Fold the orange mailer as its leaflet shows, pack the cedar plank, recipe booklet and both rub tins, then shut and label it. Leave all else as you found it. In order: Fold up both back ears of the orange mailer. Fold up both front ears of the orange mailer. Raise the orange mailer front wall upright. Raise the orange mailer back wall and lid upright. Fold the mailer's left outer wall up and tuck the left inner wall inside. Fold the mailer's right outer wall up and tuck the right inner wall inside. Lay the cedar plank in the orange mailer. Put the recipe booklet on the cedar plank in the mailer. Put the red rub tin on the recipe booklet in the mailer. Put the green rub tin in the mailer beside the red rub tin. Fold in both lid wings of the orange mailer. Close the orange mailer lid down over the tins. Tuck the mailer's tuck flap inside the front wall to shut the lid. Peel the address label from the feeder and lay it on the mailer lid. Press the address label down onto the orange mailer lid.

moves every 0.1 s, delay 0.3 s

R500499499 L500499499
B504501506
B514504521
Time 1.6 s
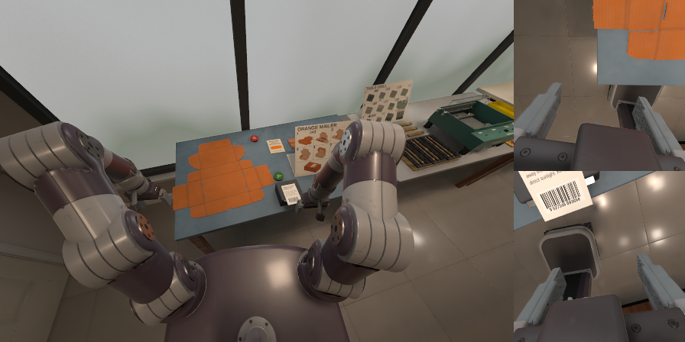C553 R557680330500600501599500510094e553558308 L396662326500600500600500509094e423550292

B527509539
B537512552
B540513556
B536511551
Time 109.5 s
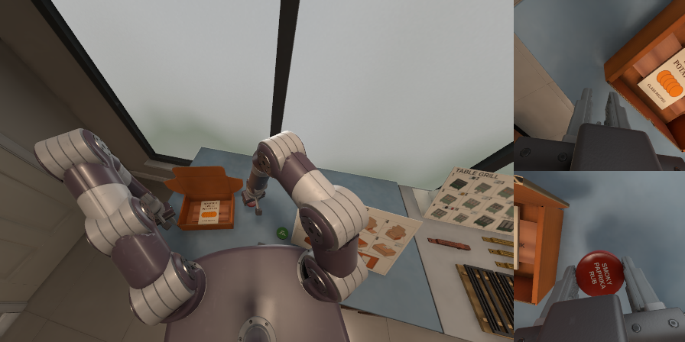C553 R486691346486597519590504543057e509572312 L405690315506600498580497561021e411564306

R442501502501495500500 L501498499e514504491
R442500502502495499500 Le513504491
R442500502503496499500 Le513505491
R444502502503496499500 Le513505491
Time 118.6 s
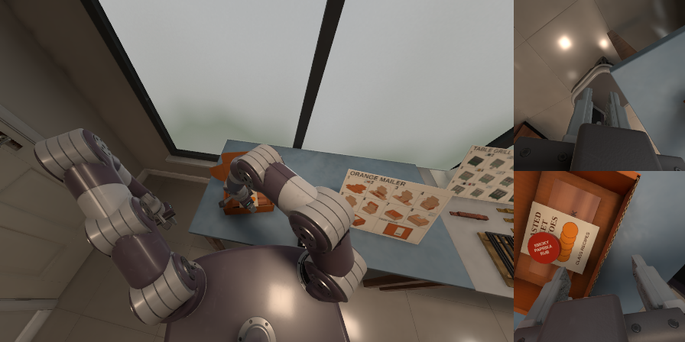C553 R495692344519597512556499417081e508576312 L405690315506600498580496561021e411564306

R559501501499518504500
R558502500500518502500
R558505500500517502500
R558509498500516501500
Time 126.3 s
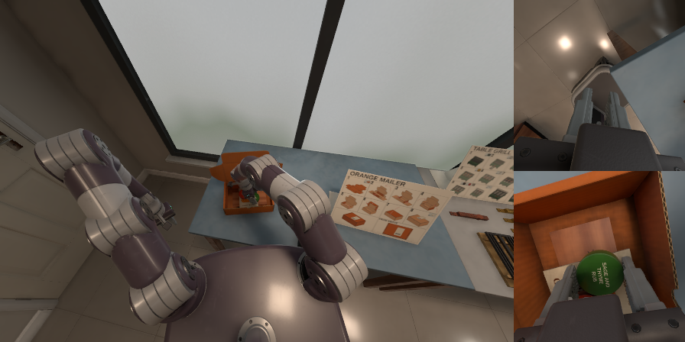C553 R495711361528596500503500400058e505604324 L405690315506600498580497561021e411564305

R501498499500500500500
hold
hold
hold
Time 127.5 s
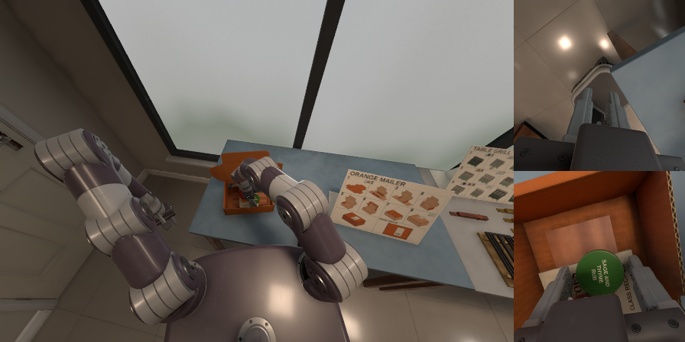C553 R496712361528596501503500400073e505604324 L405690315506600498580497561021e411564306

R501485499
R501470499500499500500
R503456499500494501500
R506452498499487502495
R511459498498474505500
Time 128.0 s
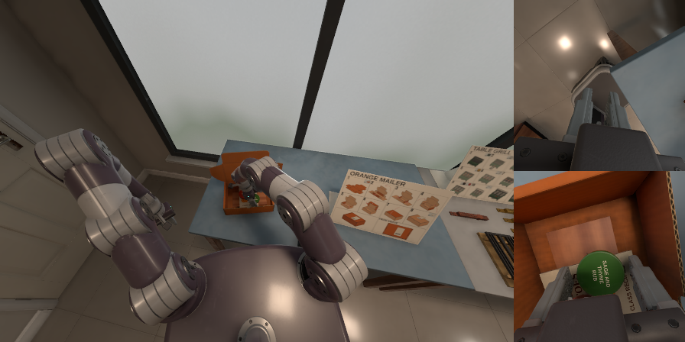C553 R496708361528596501503500400073e506599323 L405690314506600497580497561021e411564305

R515471497497462507497
R517479495496456510500
R518480495495453512497
R518480496496453510500
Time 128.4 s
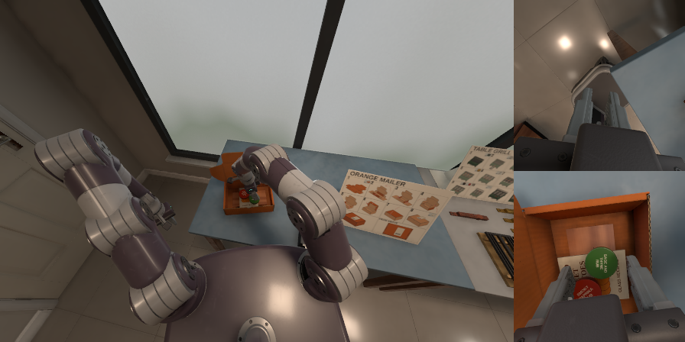C553 R499692361521597507529500404065e512582319 L405690315506600497580497561021e411564306

R519479497498454506497
R520477500499454502500
R523476504499453498496
R525476507499453496500
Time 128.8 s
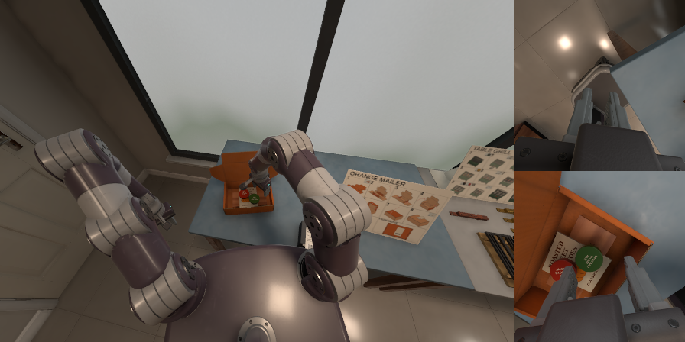C553 R505684360501599510582505443059e523569317 L405690315506600497580497561021e410564306

R527475509499452495497
R527474510499453495500
R527475511499453495497
R525476514500453495500
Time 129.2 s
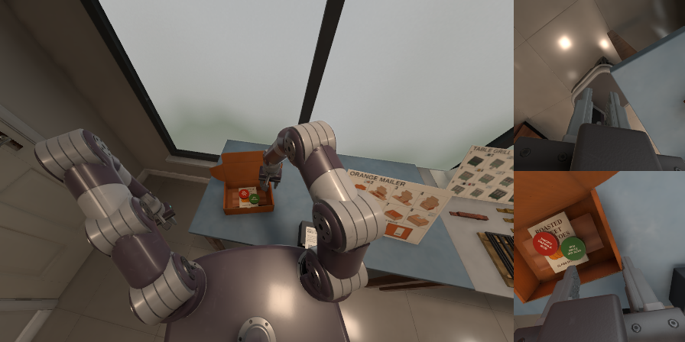C553 R515674362497600509600502505052e531563315 L405690315506600498580497561021e411564306

R521478518500453495497
R516481524501454495500
R511484529502455496500
R507487532502457496500
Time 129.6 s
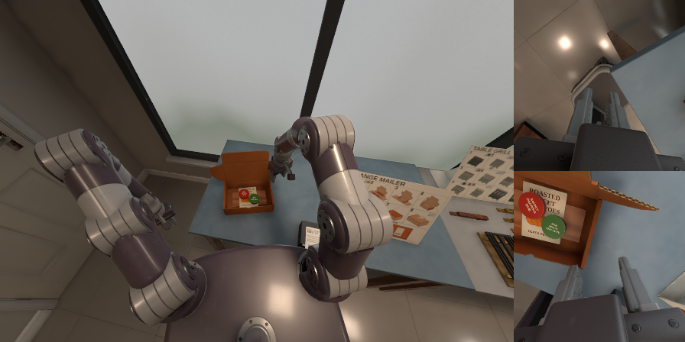C553 R525664368498600508575496566046e536559315 L405690315506600498580497561021e410564306

R505492531502460496500
R499503527502467497500
R494511522501475498497
R495510513501486499500
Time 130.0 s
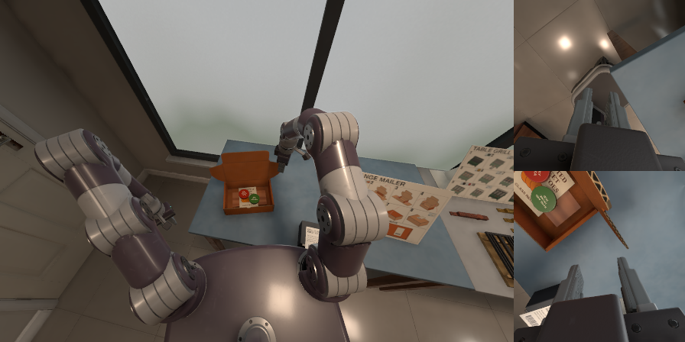C553 R529658380499600509521491597046e538562320 L405690315506600498580497561021e410564306

R498504504
hold
hold
hold
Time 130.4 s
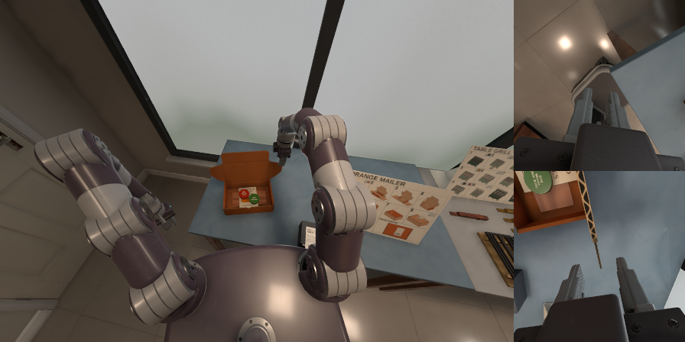C553 R527661388498599510490490599043e537567324 L405690314506600497580497561021e411564305

hold
hold
hold
hold
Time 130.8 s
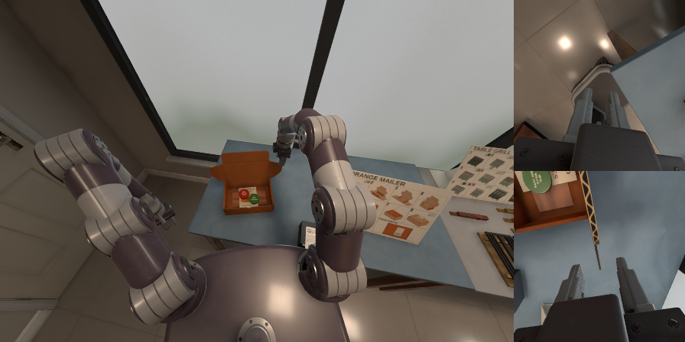C553 R527661388498599511490489599043e537567324 L405690315506600498580497561021e410564306

L500499501501501500500
L499499506502502501500
L497498512503504502500
L496497517505507504500
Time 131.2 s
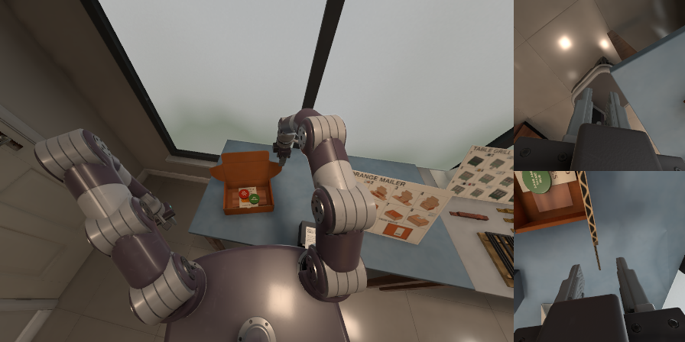C553 R527661388498599511490489599043e537567324 L405690315506600498580496560021e410564305

L495496522506509505500
L494495526507510506500
L492494530507511507500
L491492534508513509500
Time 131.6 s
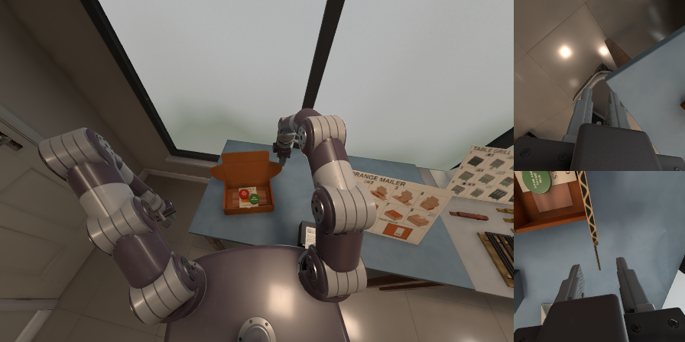C553 R527661388498599511490489599043e537567324 L403690322502600504585497552021e412564307

L491490536508515510500
L491487539508516512500
L491486539507516513500
L492484539505517515500
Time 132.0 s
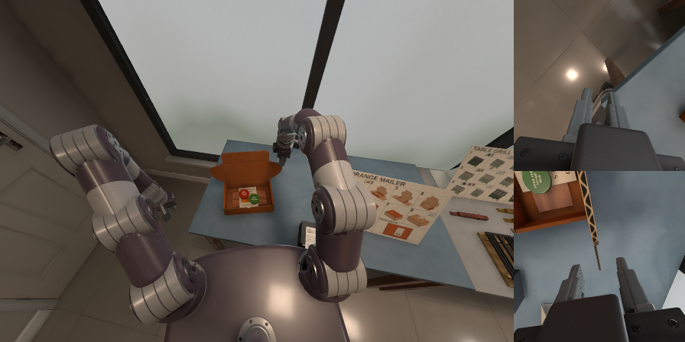C553 R527661388498599511490489599043e537567324 L399687335492599514593503536021e416564309

L494482538502517516500
L497480537500518516500e519501504
L500480533499517515500
L504481529497517515500
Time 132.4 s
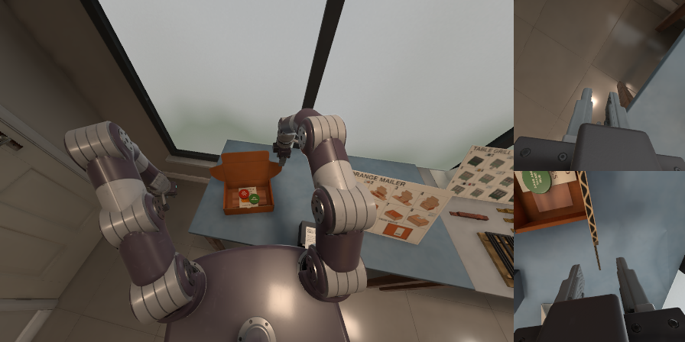C553 R527661388498599511490489599043e537567324 L395682352477594526597520513021e422563312

L508480527495517514500
L514483523493518512500
L518484520491518510500e517498506
L519486515489518508500e517504500
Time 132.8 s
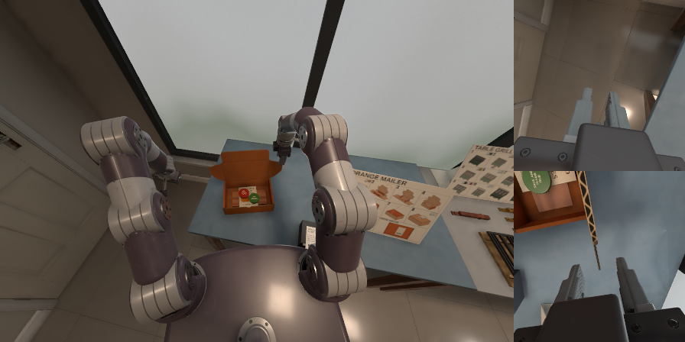C553 R527659388498599511490489599043e537566324 L396672366465589530591540488021e430561314

Re499499503 L518488511487518507500e515504499
L518491506485519505500e511499506
Re499498504 L519489506485520503500e510502501
L524493503485521500500e509498506
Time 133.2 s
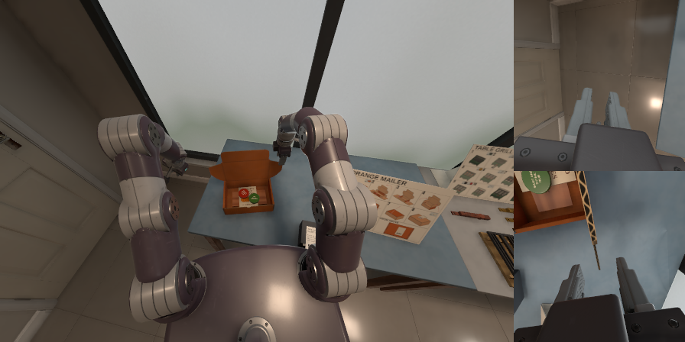C553 R527658387498599511490489599043e537564324 L403665373461588526578547459021e437560314

Re500506500 L529495501485521497500e510508496
L531491503487522496500e509496505
Re500506500 L534496501488522494500e509510495
L534492503491521492500e507496504
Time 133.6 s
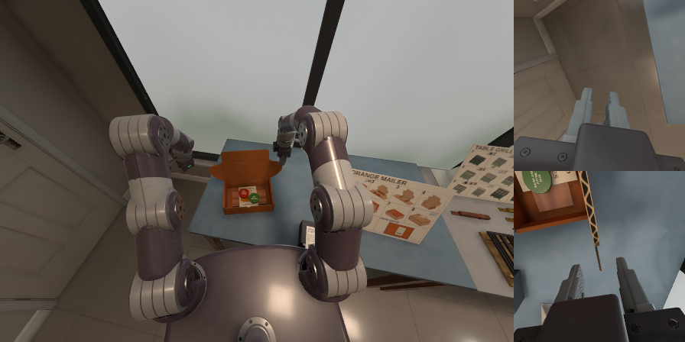C553 R527659388498599511490489599043e537564324 L412663376466592518562537430021e441561315

Re500506500 L535497501492521491500e507512494
L533492503494520491500e506496503
Re499506500 L532496501495519491500e506514494
L528491503497517492500e504496503
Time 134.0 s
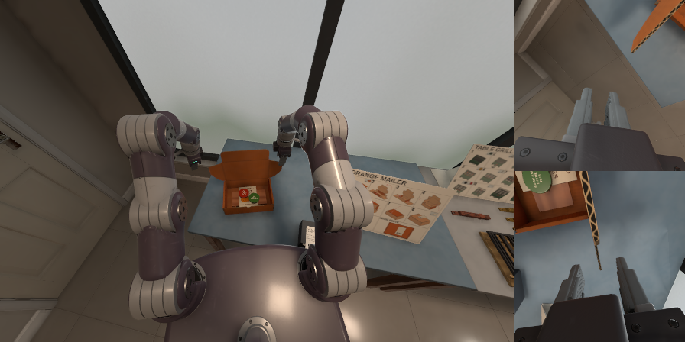C553 R527659388498599511490489599043e536564324 L426661377480597513540520411021e444561316

Re500506500 L525496500497515493500e504514493
L520493501499512494500e503495503
Re499506500 L515499499499508495500e502515493
L509495500500505497500e501496503
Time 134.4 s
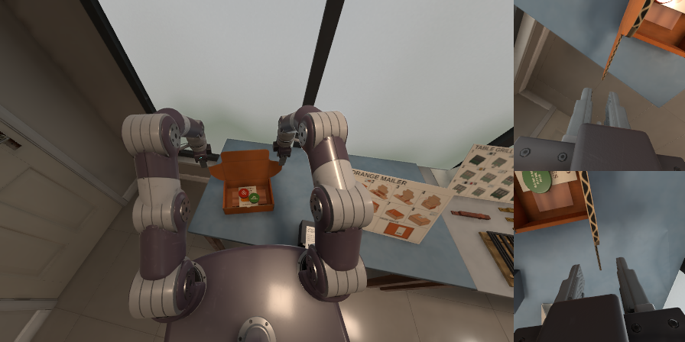C553 R527659388498599511490489599043e536564324 L438658379493599511518512402021e447560316

Re499506500 L505501498500503498500e500516493
Le499496503
Re499506500 Le500516494
Le500513493
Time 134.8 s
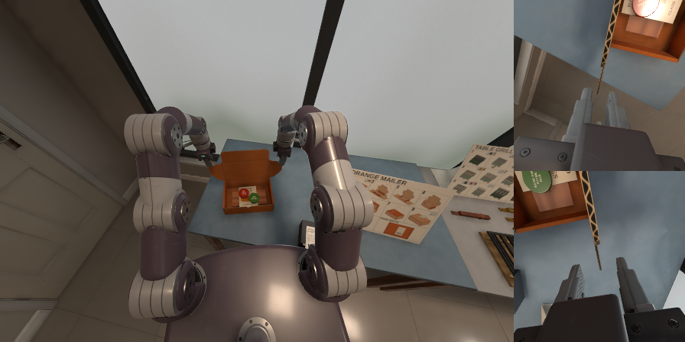C553 R527659388498599511490489599043e536564324 L443657380499599511510511401021e447560316

Le500519492
Le500518491
Le500518491
L499499498e500518491
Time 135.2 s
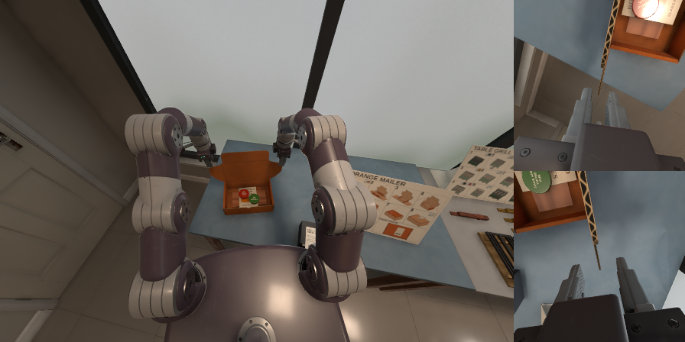C553 R527660387498599511490489599043e536566324 L443659379499599511510511401021e447561316

R500499499e499502502 L499499498e499502502
Le500515493
Le500513494
Le500520492
hold
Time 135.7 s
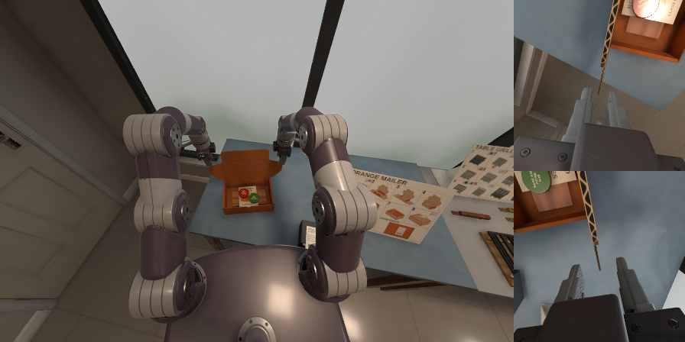C553 R527660388498599511490489599043e536565324 L442658379499599511510511401021e447560316

L500499499
R500500499500500499496 L500500499500500500507
R500504499498500499500 L500507500498500500500
R500510498496500500486 L500516500496500500500
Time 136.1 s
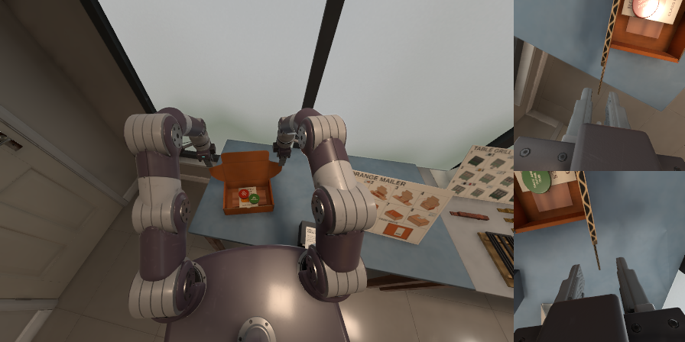C553 R527660387498599511490489599043e536566324 L442659379499599511510511401021e447560316

R500515499494500500500 L500523501494500500500
R500517499494500500473 L501525500494500500489
R500516499495500499500 L501521500495500500500
R500514498496500499484 L500515499496500499483
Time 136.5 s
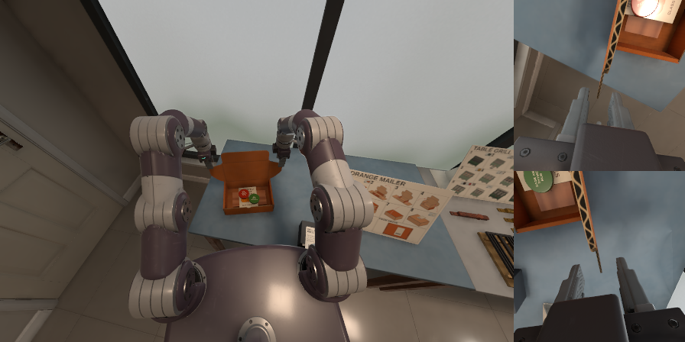C553 R527664387499600505490495599043e536570327 L442665380499600505510505401028e447566320

R500508498 L500508498
R500506497 L500506498
R500506495502501501500 L500506496502499500500
R500506492505502501500 L500506493505498500500
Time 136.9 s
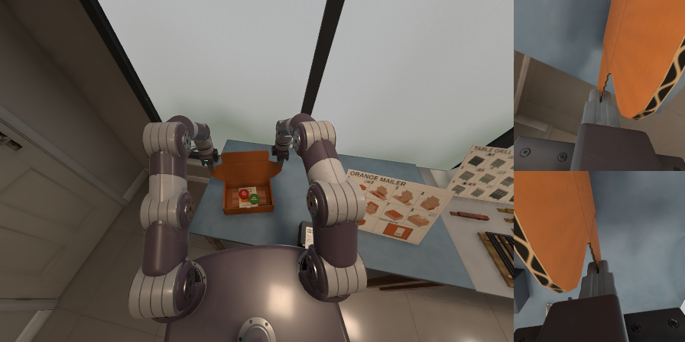C553 R526669388500600500490500600002e535575331 L442671380500600500510500400002e447572324

R500506489504508501500 L500506490504492500500
R500506488501515501500 L501506489502484499500
R499506488499523501500 L502506489500476499500
R497506486499529502500 L504507487499471498500
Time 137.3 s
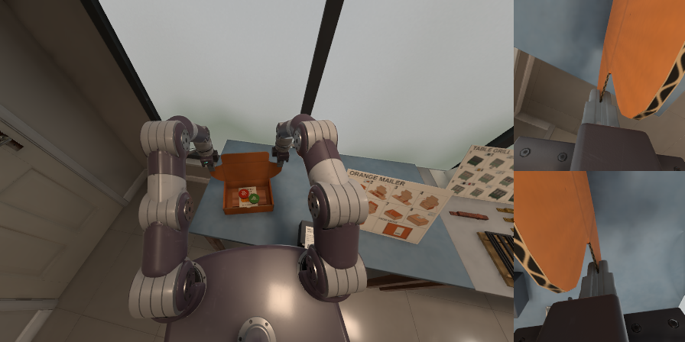C553 R526669387500600506495494600002e535572329 L443671379499600505514505401002e447568323

R496506485499532502500 L506507486499468498500
R494506484499534502500 L507506485498466498500
R492505485498534502500 L509506486498466498500
R491505486498534502500 L510506488498465498500
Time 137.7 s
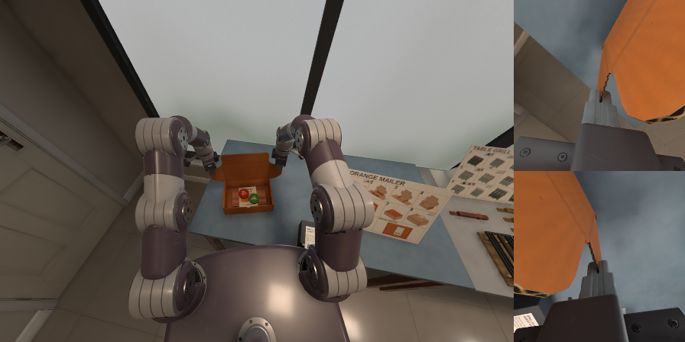C553 R526669382499600507533494594002e535569326 L444671374499600507550506414002e447565321

R489505487498534502500 L512506489498465498500
R488504488498535502500 L513506490498465498500
R487504490498534501500 L513505491497466498500
R487504492498532501500 L513505493497468498500
